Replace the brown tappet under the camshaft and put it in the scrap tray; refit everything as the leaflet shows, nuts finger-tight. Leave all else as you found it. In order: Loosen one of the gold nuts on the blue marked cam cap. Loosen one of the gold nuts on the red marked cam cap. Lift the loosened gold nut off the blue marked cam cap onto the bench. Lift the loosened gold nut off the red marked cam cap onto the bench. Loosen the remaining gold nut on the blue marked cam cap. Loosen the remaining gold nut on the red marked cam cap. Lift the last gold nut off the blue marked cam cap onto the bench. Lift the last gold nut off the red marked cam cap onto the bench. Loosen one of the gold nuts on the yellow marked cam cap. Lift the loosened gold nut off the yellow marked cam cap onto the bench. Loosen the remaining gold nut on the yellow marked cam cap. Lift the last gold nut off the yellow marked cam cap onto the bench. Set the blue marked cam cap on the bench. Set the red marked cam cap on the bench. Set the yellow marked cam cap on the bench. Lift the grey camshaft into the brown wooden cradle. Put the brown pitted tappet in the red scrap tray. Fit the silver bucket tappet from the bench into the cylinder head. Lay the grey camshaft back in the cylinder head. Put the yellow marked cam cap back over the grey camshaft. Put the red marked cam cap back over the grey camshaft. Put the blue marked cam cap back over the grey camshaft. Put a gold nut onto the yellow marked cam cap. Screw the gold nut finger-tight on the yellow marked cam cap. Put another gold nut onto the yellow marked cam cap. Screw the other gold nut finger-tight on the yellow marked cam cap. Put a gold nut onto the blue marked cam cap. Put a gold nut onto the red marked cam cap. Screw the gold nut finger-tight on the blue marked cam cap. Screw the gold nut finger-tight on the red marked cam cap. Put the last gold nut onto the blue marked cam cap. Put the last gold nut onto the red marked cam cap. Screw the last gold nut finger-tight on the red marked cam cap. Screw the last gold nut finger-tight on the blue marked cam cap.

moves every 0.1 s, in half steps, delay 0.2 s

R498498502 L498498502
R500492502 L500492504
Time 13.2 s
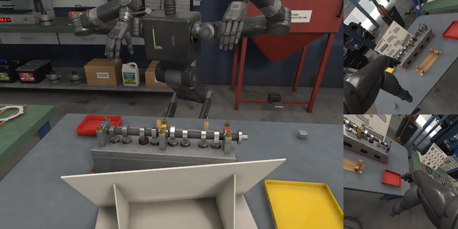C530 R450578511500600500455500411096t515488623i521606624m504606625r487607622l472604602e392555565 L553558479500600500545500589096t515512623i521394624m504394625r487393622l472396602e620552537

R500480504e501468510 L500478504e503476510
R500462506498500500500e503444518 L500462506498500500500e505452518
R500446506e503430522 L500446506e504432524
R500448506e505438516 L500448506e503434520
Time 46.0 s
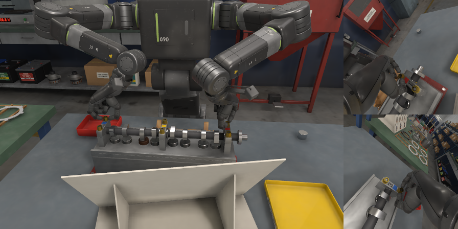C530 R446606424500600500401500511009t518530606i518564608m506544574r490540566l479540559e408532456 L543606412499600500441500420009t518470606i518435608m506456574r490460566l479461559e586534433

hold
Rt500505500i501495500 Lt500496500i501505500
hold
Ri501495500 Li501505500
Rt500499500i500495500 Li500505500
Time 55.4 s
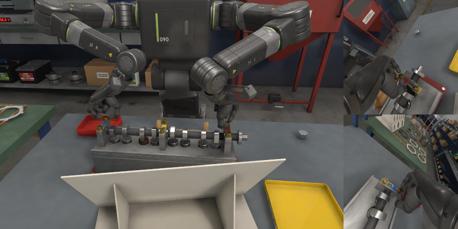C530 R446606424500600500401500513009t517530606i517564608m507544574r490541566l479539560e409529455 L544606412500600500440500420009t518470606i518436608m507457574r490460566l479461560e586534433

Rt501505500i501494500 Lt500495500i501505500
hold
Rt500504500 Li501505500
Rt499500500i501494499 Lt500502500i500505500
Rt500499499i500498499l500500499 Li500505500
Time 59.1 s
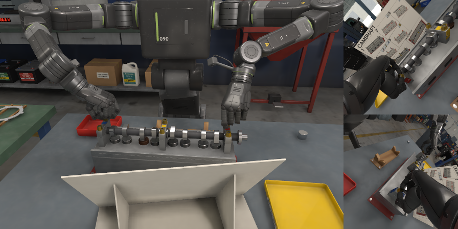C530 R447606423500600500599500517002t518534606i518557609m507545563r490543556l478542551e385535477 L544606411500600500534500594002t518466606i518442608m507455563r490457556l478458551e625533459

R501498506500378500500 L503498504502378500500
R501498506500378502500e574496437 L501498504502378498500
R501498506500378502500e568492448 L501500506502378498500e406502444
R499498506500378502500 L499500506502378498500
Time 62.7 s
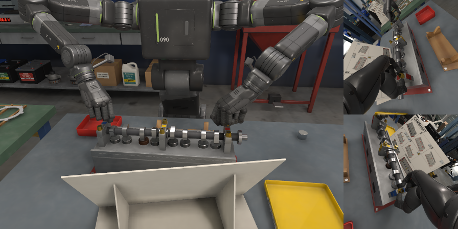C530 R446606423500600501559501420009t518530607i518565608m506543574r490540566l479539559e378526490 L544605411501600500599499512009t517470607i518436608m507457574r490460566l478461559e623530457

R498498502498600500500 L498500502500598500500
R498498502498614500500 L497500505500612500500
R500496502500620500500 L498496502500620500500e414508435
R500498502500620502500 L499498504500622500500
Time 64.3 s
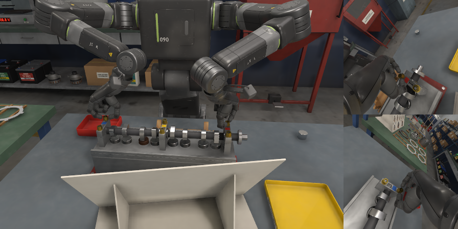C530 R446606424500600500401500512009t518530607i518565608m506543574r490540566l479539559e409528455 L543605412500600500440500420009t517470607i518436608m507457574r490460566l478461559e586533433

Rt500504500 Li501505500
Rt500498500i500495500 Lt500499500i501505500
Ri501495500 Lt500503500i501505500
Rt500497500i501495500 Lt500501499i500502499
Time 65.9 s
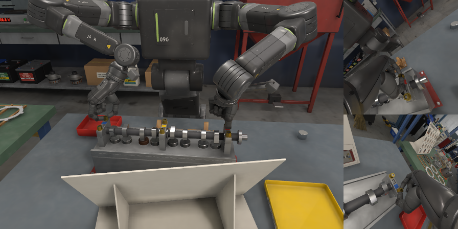C530 R446606424500600500416500445002t517534606i518557608m506543567r490540559l479540554e402524461 L543605412500600500505500400001t518466606i518442608m507456566r490460559l479460553e592535435

R500498500500380500500m500501498r500501498l500501498 L502498498500378500500m500499499r499499499l500499499
R502498500498382500500 L502498498500380502500
R502500500498390500500e454494575 L504498499498390502500e577482560
R502500502500406498500m500501499r499502499 L504498499498406502500t500490495m500499499r500498499
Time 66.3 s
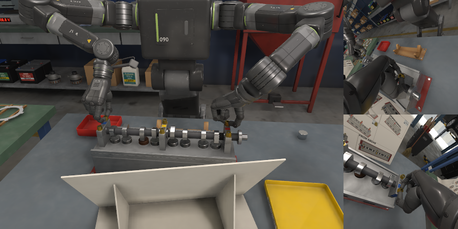C530 R446606423500600501474501403002t518534606i518558608m506544564r490541557l478541552e386525477 L543605411501600500571499429002t518466606i518442608m507456564r490459557l478459552e609536444

R502500502500420498500 L504498499498420500500
R502500502502428500500e510456503 L502498500500428500500e533480538
R502500502500438500500 L502498502500438500500
R502498502500450500500e515470490 L502498502500450500500
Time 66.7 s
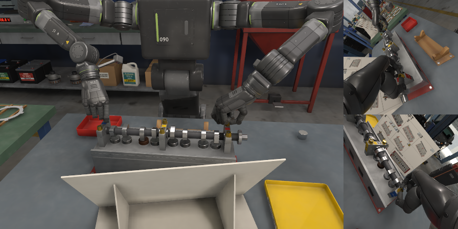C530 R446606423500600500545500411002t517534606i518558608m506545563r490543556l478542551e380522488 L544605411501600500600499495002t518466606i518442608m507455563r490457556l478458551e621533454

R502498500500456500500e498510498 L502498502500454500500
R502500500500458500500 L502498502500456500500e504470512
R502498502500456500500e481558507 L502498502500456500500
R502498502500454500500 L502500502500456500500e503484508
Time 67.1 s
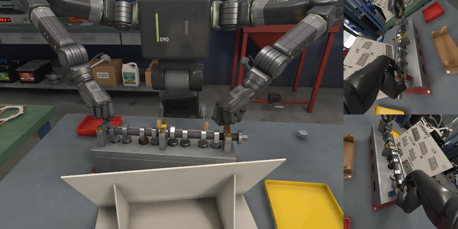C530 R446605423500600500573500432002t517534606i518557608m506545563r490543556l478542551e382517487 L544605411500600500595500530002t518466606i518442608m507455562r490457556l478458551e624529459

R502498502500448500500e493552495 L502500502500450500500e509506509
R502498502500444500500 L503500504500444500500e511524509
R502498502500442500500 L503500504500442500500e511538507
R502498502500436500500 L503500504502436500500e506548499
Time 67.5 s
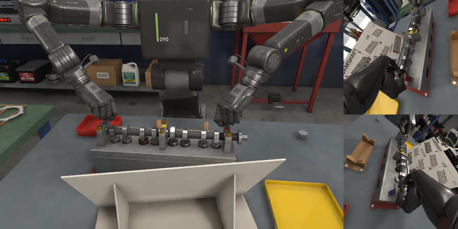C530 R446605423500600500591500459002t517534606i518557608m506545563r490543556l478542551e380527487 L544605411500600500581500559002t518466606i518442608m507455562r490457556l478458551e625526461

R503498504500420500500 L503500504502420498500
R503498504500406500500 L503500504500404498500
R503498504500392500500e554516426 L503498504500390500500e454528446
R503498504498384500500 L503498504500382500500
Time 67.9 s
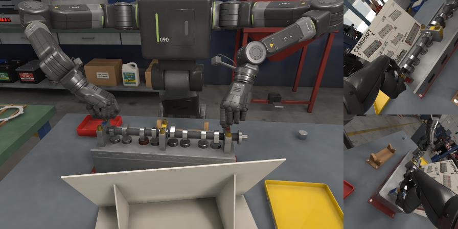C530 R447605423500600501600500507002t517534606i518558608m506545563r490543556l478542551e382533481 L544605411501600501544499590002t517466606i518442608m507455562r490457556l478458551e627533461

R503498506498378500500e574502421 L503498504500378500500e410516417
R501498506500378500500 L501498504500378498500
R501498506500378502500e574494437 L501498504502378498500e397512429
R501498506500378502500 L499500506502378498500e399494439
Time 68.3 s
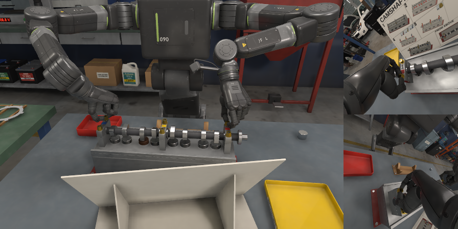C530 R447605423501600500565500576002t518534606i518557608m506545563r490543556l478542551e394536466 L545605412499600500467499594002t517466606i518443608m507455562r490457556l478458551e615537449

R499498506498380502500 L499500506502378498500
R499498504498382502500e547484471 L499498504502380498500e404436465
R499498504500414502500 L499498504504414497500e430432477
R498498502500458502500 L498496502502456498500
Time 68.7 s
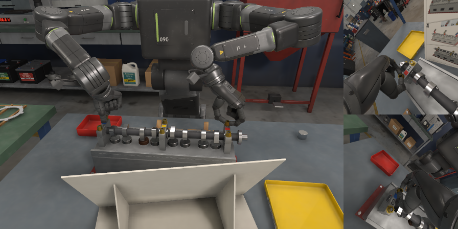C530 R447605424501600500489500599002t518534606i518557608m506545563r490543556l478542551e407535456 L545605412499600499408500540002t517466606i518442608m507455562r490457556l478458551e597538437

hold
L500498502
hold
hold
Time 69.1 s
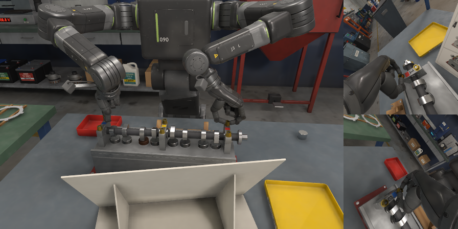C530 R447605424500600501461499592002t518534606i518557608m506545563r490543556l478542551e411533454 L544605412500600500401500512002t517466606i518442608m507455562r490457556l478458551e588530434

R500500502498502500500t500509496i502490495 L500498502500504502500t501492496i502510494
R500500502498508500500t500504498i501496498 L500498502500510502500t501496499i501504498
R500498500500528500500t500499500i500501500 L502498502500528500500t500501500i500499500
R500500500500552500500 L502498500500550500500e519484509
R500500500500582500500t500498500i499502500e474508516 L502498500500580500500t500502500i500498500
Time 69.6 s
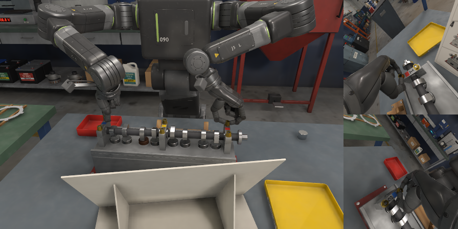C530 R447605424500600500465500594002t518534606i519558608m506545563r490543556l478542551e411533454 L544605412500600500401500517003t517466606i518442608m507455562r490457556l478458551e589529434

R502498500500604498500t500497500i499502500 L502498500500604500500t500503500i500497500
R502496500500618498500t500495501i499504500e441510540 L504498501500618500500t499505501i499496499
R500498500500622500500t501496500i500504499 L504500501500622500500i499496500e594486554
R500496500500622500500t501499500m500500501r500499501l500500501 L500498502500622502500t499503499e604502566
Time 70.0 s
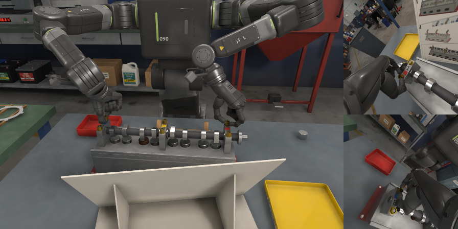C530 R447605423500600500522500597007t517531606i518561609m506545563r490543556l478542551e406535457 L544605411500600501426500568007t517469607i518440608m507455562r490457556l478458551e595525437

R500494498498622500500t500501500m500499505r500498504l500498504 L498494498500622502500t501499499i500498500m500501505r500501502l500500502
R498500500498618498500m500498507l500499503e428494579 L500500500500618500500t501498499m500501506r500502506l501502505
R498496498498612498500m500498508r500499506l501498505 L500498498498614502500r500502504l500501503
R496496501500598498500m500500506l501500503 L500498500498598502500m499500506r500502507l501502505
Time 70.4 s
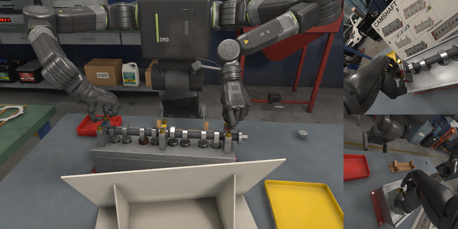C530 R447606423499600500582501558011t518529607i518564608m506545564r490542557l478541552e392536468 L545605412501600502490498599012t517473606i518436608m507455563r490457556l478458551e614525449

R498500502500580498500m500500504l500500503 L500498500498582502500m499500505l500501504
R498498500498570498500m500500503r500500502l500500502e474480546 L498498500500570502500m500501505r500501505e513492518
R498498500498564500500m500500502r500500502 L500498498500564502500m500500502e497476506
R498496502498560500500r500500502 L500498498500560502500m500500502l501500501e496486501
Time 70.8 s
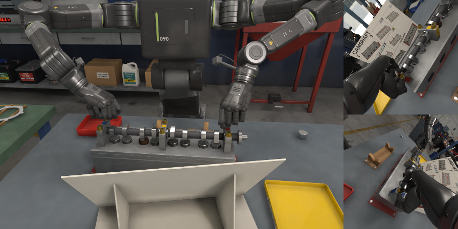C530 R447605423500600501599500488009t518529607i518564608m506543573r490541563l478540557e382534481 L544605411502600500560499580010t517471606i518435608m506456572r490460564l478461558e624524459

R499498504500556500500r500500502l501500501 L499494496498556502500e502510500
R498496502500556500500 L498498500500556500500e512540500
R500500502500554500500r500499501 L500500502500556500500
R500498502500554500500l500499501e501476508 L501498504500556500500
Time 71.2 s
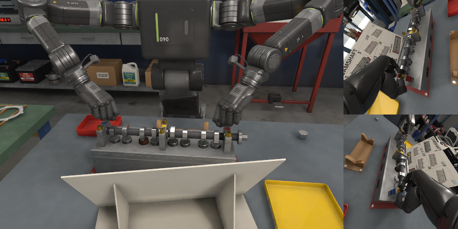C530 R446606423500600500586500449009t518529607i518564608m506543574r490541565l478540559e379528488 L544605411501600500587499550010t517471606i518435608m506456574r490460566l479461559e624523460

R501498504500554500500e493504511 L498498502500556502500
R499498504500554500500e489530512 L496498503500556502500
R498498502500556500500e489544508 L496498503500556502500
R498498502500564500500e488554504 L498498502498562500500
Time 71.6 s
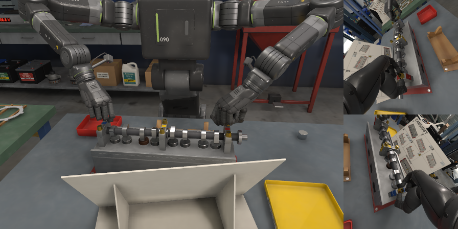C530 R446605423500600501562501422009t518529607i518564608m506543574r490540566l478539560e379524489 L544605411500600500599500515010t517471606i518435608m506456574r490460566l479461559e624530459

R498498502498582500500e498556486 L498498502498580500500
R498498502498600500500 L498498502500598500500
R498498502498612500500 L499500504500612500500e427516437
R500496500500618500500 L498496502500618500500
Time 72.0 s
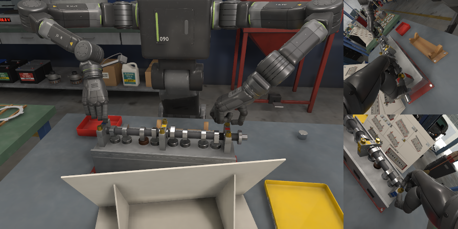C530 R446605424500600501526501404009t518529607i518564608m506543574r490540566l478539560e377533490 L544605411500600499597500475010t517471606i518435608m506456574r490460566l479461559e619534453

R502498502500622502500e573508397 L499498504500622498500e411500440
R503500504500624502500 L499500504500624498500
R503498506500624502500e584512410 L501500504500624498500e413492457
R503500508502622502500e584482422 L503498506500622498500
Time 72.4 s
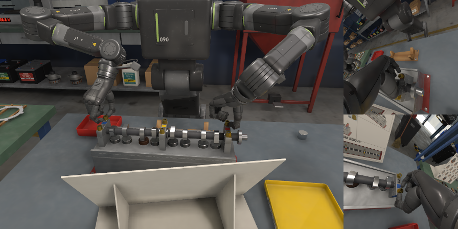C530 R446605423501600500441500419009t518529607i518564608m506543574r490540566l478539560e386537475 L543605412499600500541500409010t517471606i518435608m506456574r490460566l479461559e604536441

R503498508504622501500e586448432 L503496506498622498500
R503496506502614502500e580434449 L505498505498614498500
R503494504502578502500 L502498502498578498500
hold
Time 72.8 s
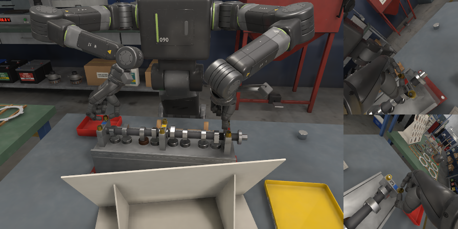C530 R446606424501600499401501488009t518529607i518564608m506543574r490540566l478539560e402535459 L543605412498600501461500408010t517471606i518435608m506456574r490460566l479461559e590535434

R500498502502508500500e506492497
hold
hold
hold
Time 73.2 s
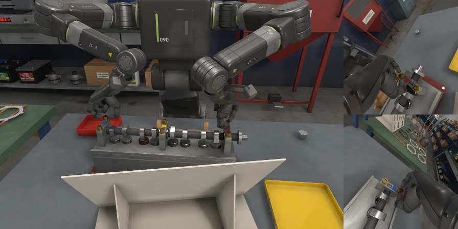C530 R446605424500600500401500513009t518529607i518564608m506543574r490540566l478539560e409530456 L543605412499600500440500420010t517471606i518435608m506456574r490460566l479461559e586534433

hold
Rt500503500i500497500 Lt500498501i500503500
Rt500505500i500495500 Lt500495501i500505500
Li500505500
Ri501495500 Lt500497500i501505500
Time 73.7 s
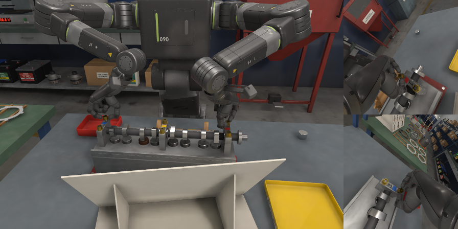C530 R446606424500600500401500513008t518531607i518563608m506543574r490540566l478539560e409529456 L543605412499600500440500420008t517470606i518436608m506456574r490460566l479461559e586533433

Rt500497499i501495500 Lt500502500i501505500
Rt500497499i500499500 Lt500503499i501506499
Rt500502498i500497498m500500499r500500499l501500499 Lt500500498i500502498
Rt501508496i501493495m500500497r500500497l501500497 Lt501494497i501506496m500500497r500500498l500500498
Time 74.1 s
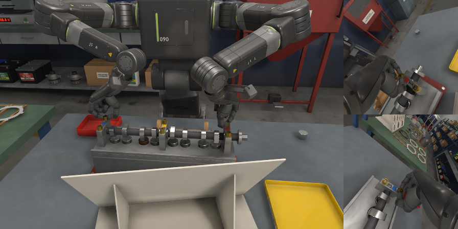C530 R446605424500600500401500513004t518532607i519558609m506543574r490540566l478539560e409529456 L543605412499600500440500420004t517468607i519441609m506456574r490460566l479461559e586533433

Rt501511495i502490494 L500498500t502490496i502509494r500500497
Rt501509496i502491495m500500497r500500497 Lt501491496m500500497l500500497
R500496502500496500500t501510496i502489495m500500497r500500497l501501497 L500496500500496500500t501490496i502511494m500500497r500500497
R500496500500474500500m500500497 L500498500500476500500m500500497r500500497l501499498
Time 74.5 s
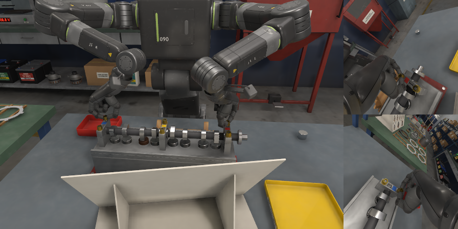C530 R446606424500600500401500513002t518534605i518558607m506544572r490540563l479539557e409529456 L543605412499600500440500420002t518466606i519442608m506456572r490460564l479461558e586533433

R498498500500448500500m500500497r500500497 L500498500500448500500m500500497l501499498
R498498500498416500500m500500497r500501497l500500498 L500498500498416500500i501512493m500500497r500500497l501499498
R498498500498394500500e453474539 L500498498498392500500m500500497l500500498e549508516
R498498498500382500500m500500497r500501497l500500498 L500498498500380500500t501492496i502510494m500500497r500500497l500500498
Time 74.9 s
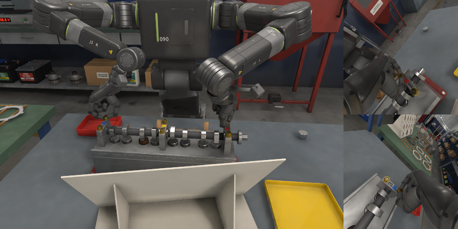C530 R446605424500600500401500489002t518534606i518557608m506544568r490540560l479540554e407528457 L543605412499600500460500408002t518466606i519442608m506456568r490460561l479460555e587535433

R498498498500378500500e431478568 L500498498500376500500t501491495i502511494m500500497l500500498
R500498498500378500500e417502584 L502498498500376500500t501490495m500500497r500499498
R500498500500378500500m500501498r500501499l500501499 L502498498500378500500m500499498l500499498e588498553
R502498500500380500500 L502498498500380502500
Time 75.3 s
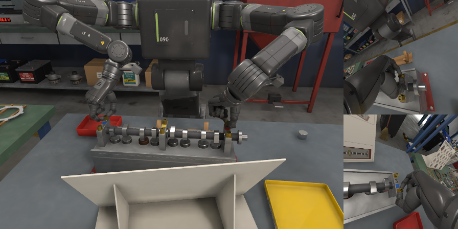C530 R446605424500600500439500421002t518534606i518557608m507544565r490541557l479540552e396523467 L543605412500600500538499408002t518466606i518442608m506456565r490460558l479460552e599536438

R502498500500384500500 L504498497498384502500m500499499r499499499e583486563
R502498500500402500500r499501499l500501499 L504496499498400502500
R502500502500418498500 L504496499498416500500
R502500502500430498500 L502498500500428500500t500490495i502512493r500498499l500499500
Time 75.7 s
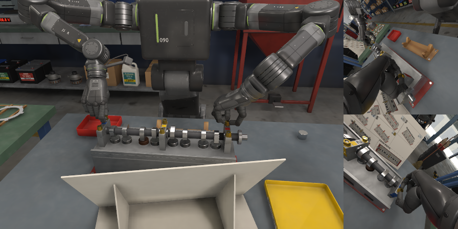C530 R446605423499600501515501401002t518534606i518557608m507545563r490542557l478541551e382525484 L543605411501600500593499463002t518466606i518442608m506455563r490459557l479459551e615536449

R502500502500436498500 L502498500500436500500e527480533
R502498502500444500500e513468492 L502498502498442500500t500491496i502511494
R502498502500450500500e503498495 L504498501498450500500t500493497i502509495e511466519
R502498502500452500500e490534503 L504498501500452500500t500492496i502510494
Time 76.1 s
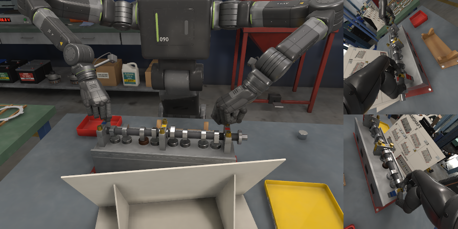C530 R446605423500600500559500419002t517534606i518558609m507545563r490542556l478542551e381520488 L544605411501600500599499511002t518466606i518442609m506455562r490457556l478458551e623533457

R502498502500452500500 L502498502500452500500t500491495i502511493
R500498502500450500500 L502498502500450500500t500490495e503478510
R502498502500446500500 L503498504500448500500e507502509
R502498502500442500500 L503498504502444500500e511524509
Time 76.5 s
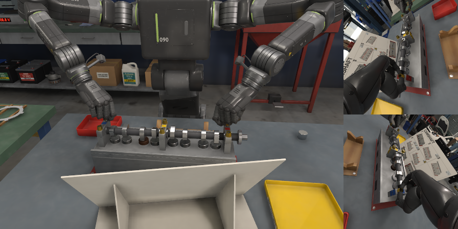C530 R446605423500600500582500442002t518534606i518557609m507545563r490542556l478542551e380523488 L544605411501600499590500543002t518466606i518443608m506455562r490457556l478458551e625526460

R502498502500440500500 L503498504502440500500e511536507
R502498502500436500500 L503498504500436500500
R503498504498426500500 L503498504500426498500
R503498504498414500500 L503498504500414500500
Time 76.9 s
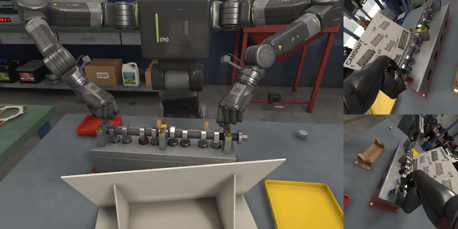C530 R447605423500600501598500478002t518534606i518557608m507545563r490542556l478542551e380530485 L544605411500600500568499574002t517466606i518442608m506455562r490457556l478458551e627529462

R503498504500402500500e549510433 L503498504500400500500
R503498504500390500500 L503498504500388500500
R503498504500382500500e572498421 L503498504500380498500
R503498506500378500500 L501498504500378498500
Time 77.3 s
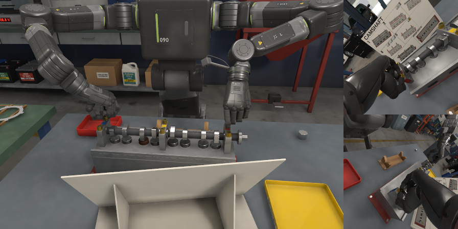C530 R447605423500600500593500538002t518534606i518557609m507545563r490542556l478542551e386535475 L545605411500600500514500599002t518466606i518442608m506455562r490457556l478458551e623533457

R501498506498378502500e576496435 L501496504500378498500e403514426
R501498506498378502500 L501496504502378500500e403504441
R499498506498378502500 L499498506502376500500
R499498504500378502500e552488467 L499498504502378498500e406448462
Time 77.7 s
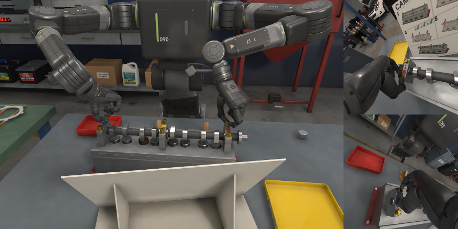C530 R447605424501600500535500594002t518534606i518557609m507545563r490542556l478542551e400536461 L545605412499600500436500577002t517466606i518443608m506455562r490457556l478458551e606535442

R499496504500402502500 L499496504502400498500e422444474
R498492502498446502500 L498490502502444498500
R498490502 L500488502e488488498
R500486502 L500486502e498480502
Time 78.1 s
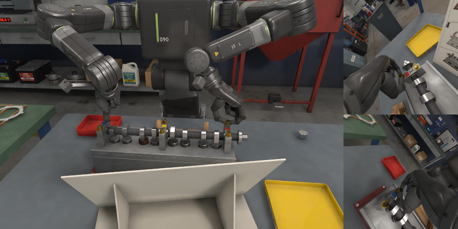C530 R447605424501600501464500593002t518534606i518557609m507545563r490542556l478542551e410533454 L544605412500600499401500515002t517466606i518443608m506455562r490457556l478458551e589529434

R500482502 L500484502t501494497i502509495e494474503
R500480502 L499480504t500497498i501506496e497470505
R498482502 L499482504500500500500e499476504
hold
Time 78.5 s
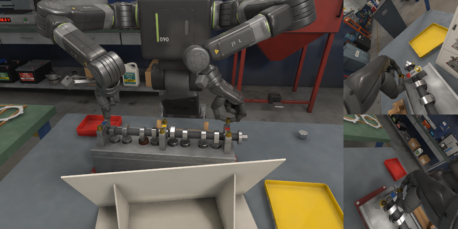C530 R447602424500600500461500592002t518534606i518557609m507545563r490542556l478542551e410532454 L545602412500600501401500512002t517466606i519443608m506455562r490457556l478458551e588525434

R500496502 L500496502
hold
hold
R499492504500504500500 L505492503500512500500
